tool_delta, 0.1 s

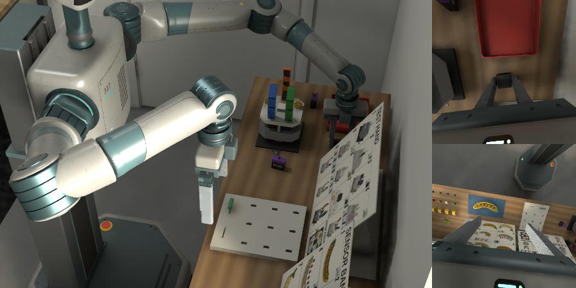R -13 1021 936, 0 100 0, 22 0 98, 128. L 380 1421 1513, 0 100 0, 99 0 -13, 42. Base. Camera 1435, -1 68 73, 100 1 0

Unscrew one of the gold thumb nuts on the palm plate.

R500500500500500500500 L500499473500500500511
